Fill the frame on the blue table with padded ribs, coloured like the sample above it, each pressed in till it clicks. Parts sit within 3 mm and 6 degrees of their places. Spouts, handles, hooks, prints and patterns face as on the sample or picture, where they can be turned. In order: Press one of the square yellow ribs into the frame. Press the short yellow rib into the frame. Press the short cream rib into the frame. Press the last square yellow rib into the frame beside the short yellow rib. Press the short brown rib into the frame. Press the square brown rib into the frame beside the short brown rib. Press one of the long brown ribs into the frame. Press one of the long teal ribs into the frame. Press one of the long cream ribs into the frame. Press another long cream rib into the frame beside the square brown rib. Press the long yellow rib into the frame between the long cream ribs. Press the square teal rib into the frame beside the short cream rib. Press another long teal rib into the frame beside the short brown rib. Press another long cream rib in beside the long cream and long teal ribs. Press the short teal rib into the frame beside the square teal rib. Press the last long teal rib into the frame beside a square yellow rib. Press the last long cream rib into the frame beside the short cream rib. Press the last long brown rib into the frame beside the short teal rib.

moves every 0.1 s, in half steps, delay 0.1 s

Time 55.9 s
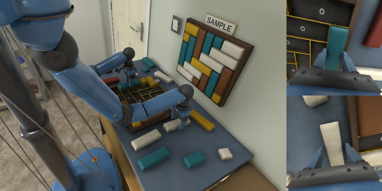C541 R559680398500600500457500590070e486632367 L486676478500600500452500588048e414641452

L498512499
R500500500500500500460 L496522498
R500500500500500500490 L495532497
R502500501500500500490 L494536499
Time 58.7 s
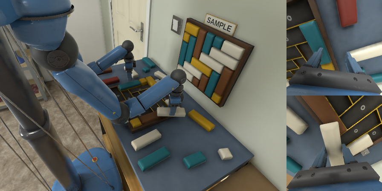C541 R549667409501600501502499600048e483633370 L486670494504600502500498600071e417640456

R466500534503534499500 L498498542501534503500
R467500533503536499500 L498498542501534503500
R469500533502536501500 L499500540501534503500
R469498533502536501500 L499500540500532504500
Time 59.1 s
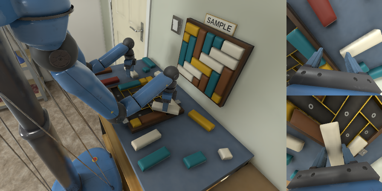C541 R542667416502600502529498596048e479634372 L485670503503600501526498597071e420638460

R468498535502536501500 L499498540500532504500
R468500535502536501500 L499498540499534502500
R469500533500534500500 L499498540499534502500
R467500533500534500500 L498496539499534502500
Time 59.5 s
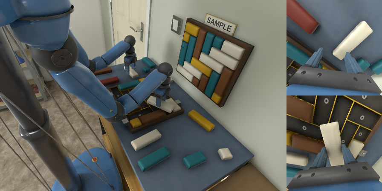C541 R535667424502600502554497584048e476634374 L485670512501600500550500587071e424636465

R466500534502536501500 L498494539500534500500
R468498535502536501500 L499496540500532500500
R469498533502536501500 L499500540502532501500
R474498529502534501500 L499504536502534501500
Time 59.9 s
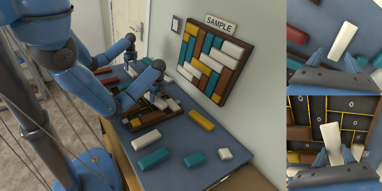C541 R528667432502600502574497567048e474635377 L485670521500600500570500571071e427634471

R476498524502532501500 L500504530501532498500
R484500517501524503500 L499502520501522498500
R491500509499516502500 L499500511500514500500
R496500503
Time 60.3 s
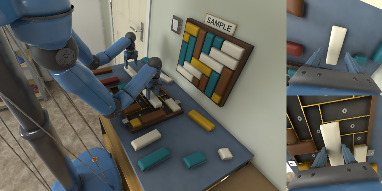C541 R524667437501600502587498550048e472634379 L485671526500600500583500556071e428633474

R500500500500502500500 L500500500
hold
hold
R500506500497500501500 L500512500
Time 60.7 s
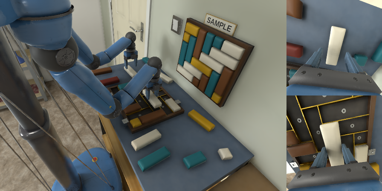C541 R523667437501600502588498548048e473634379 L485671527500600500584500554071e428632474

R500516500496500503500 L500526500500502500500
R500524500 L500536500
R500528500 L500538500
R500528500 L498530499
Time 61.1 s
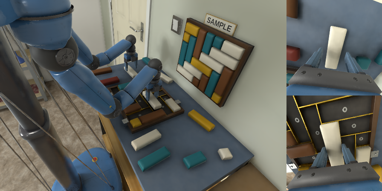C541 R523671437500600500588500548048e473634379 L485677527500600500584500554071e428633474

R500522500 L498516499501500498460
R498518499 L498506499501500498460
R498514499 L498500499500500500460
R498512499
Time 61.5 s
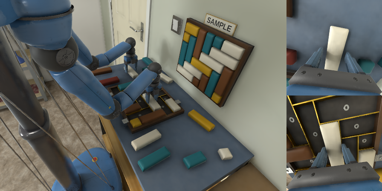C541 R523676437500600500588500548048e472635378 L485680527500600500584500554071e427633473

R499514497 L500500500500500500460
R497524496 L500500500500500500460
R496536495 L500500500500500500490
R495540493 L502500501500500500490
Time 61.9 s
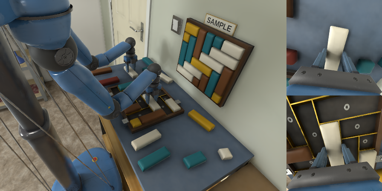C541 R524677437501600501588499548048e472634378 L484680527501600500584499554048e427633473

R495538493499500502510 L504502502500500500490
R497520496
R499502497
R499496497
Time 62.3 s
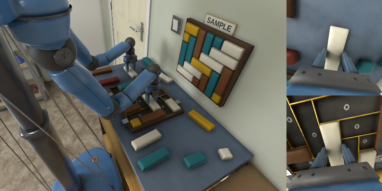C541 R524677437502600501588498548048e471635378 L484680527500600500584500554048e427633473

L503500499
hold
hold
hold
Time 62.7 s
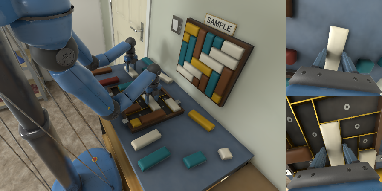C541 R523677437501600501588499548058e471635378 L485680527501600500584499554048e427633473

hold
hold
R499500502
hold
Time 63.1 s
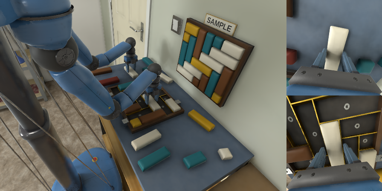C541 R524677437500600500588500548058e472635378 L485680527500600500584500554048e427633473

hold
hold
R500494500 L500492500
R501488498 L500480500
R505478498 L500464500
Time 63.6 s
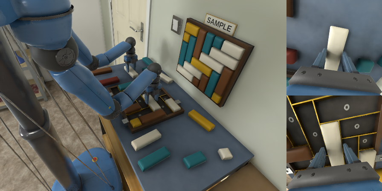C541 R524676437500600500588500548058e472635378 L485679527500600500584500554048e427633473

R512472495500498500513 L500452496
R531472489500496500500 L499448479
R548478482500496500500 L500454462502502496500
R563488479500494500500 L501472437504502493500
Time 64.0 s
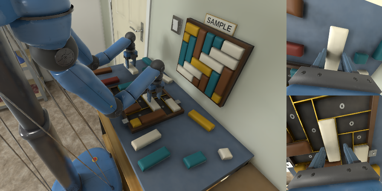C541 R528670435500600500587500549058e474634379 L485669524501600501585499553048e428633473

R572496474500494500500 L501488417503502490500
R576498472500494500500 L500496405503502490500
R576498472500494500500 L502496402502502492500
R575500474 L502496402499502493500
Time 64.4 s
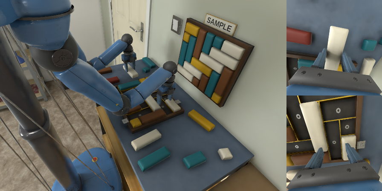C541 R544669430500600500585500553071e483630380 L485666505508600504585491552048e421638463

R576500475501496498500 L501498403498502495500
R576500475499494497500 L501498403498504495500
R576498475498494499500 L502498402497504496500
R575498474500494500500 L502498402496502498500
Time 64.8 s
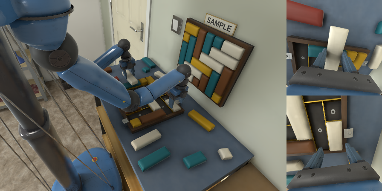C541 R561670424500600500583500556071e493624381 L486665484513599503586487550048e413641453

R575498474501494498500 L502498402496502498500
R575502474501494498500 L504500403496502498500
R574502475500494500500 L503500404496502498500
R566502478500496500500 L502500415
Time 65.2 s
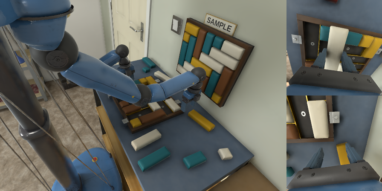C541 R578670418500600500580500560071e505615381 L486665462514599502586487549048e408642448

R555502481501496498500 L502500427498504499500
R538502488501496498500 L504500450
R519500494 L502500474
R508500497 L500500491
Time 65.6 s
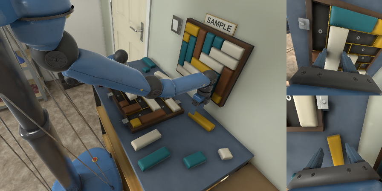C541 R588670415500600500578500563071e515604382 L487665449515599501587487547048e406642447

R503500499 L499500497
hold
hold
R500512500498498499500 L500504500500500504500
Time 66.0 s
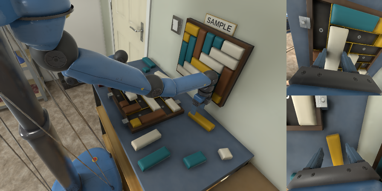C541 R589671414500600500578500563071e516603382 L486665448515599500587487547048e406642447

R500526500 L500514500499500506500
R500536500 L502526501500500509500
R498538499 L502536501500500513500
R498528499 L502536501500500513500
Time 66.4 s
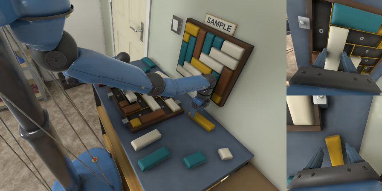C541 R589677414500600500577500563071e517601382 L487669448509600500588492548048e407642447

R500514500500500500460 L500530500501500512500
R500506500500500500460 L501522498500500509500
R500500500500500500460 L501516498499500506500
R500498500500500500460 L498514499
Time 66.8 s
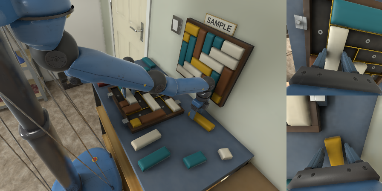C541 R589680414500600499577500563058e519598383 L487676448500600500588500548048e410641447

R500498500500500500460 L497512501
R500500500500500500490 L496522500
R500500500500500500490 L494532499
R502502501500500500490 L494534499
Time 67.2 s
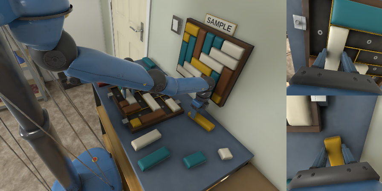C541 R589680414500600500577500563048e519597383 L487677448500600500588500548048e410641447

L494534499501500503510
L497518501
L500502500
R504500502 L500498500
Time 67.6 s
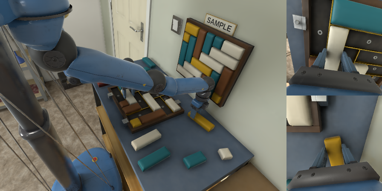C541 R589680414500600500577500563048e519598383 L487677448500600501588499548050e410641447

hold
hold
hold
hold
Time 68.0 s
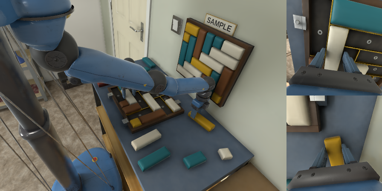C541 R589680414500600500577500563048e519598383 L487677448499600500588500548058e411641447

hold
hold
R500490500 L500494500498500499500
R500480500 L500486500499500497500
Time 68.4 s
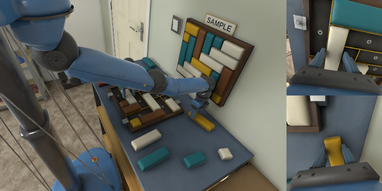C541 R589680414500600499577500563048e519598383 L487677448499600500588500548058e411641447

R497464501 L502478505501500494500
R493452501 L503474515501498489513
R480448508500502500500 L508478536500496491500
R460452515500504500500 L516484556500496496500
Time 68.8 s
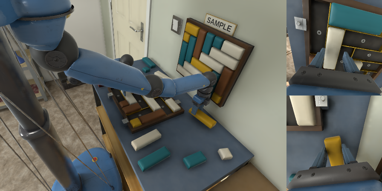C541 R588671415500600500578500563048e516603382 L488672450505600500587495548058e410641447

R437468526500504500500 L525492574500496500500
R419484534502504501500 L530498586501496503500
R407496539502506501500 L530500590503496504500
R402500541500506500500 L529498592502494505500
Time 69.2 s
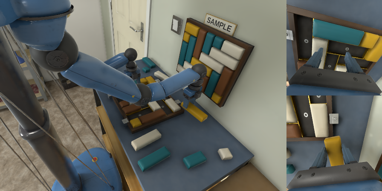C541 R574665421501600501580499560048e505615382 L493670467505600500586496551071e416640450

R400500540500504500500 L528498589499494506500
R400500540502506501500 L528498589499494506500
R402502541502506501500 L528496589500494504500
R403502539502504501500 L530492590
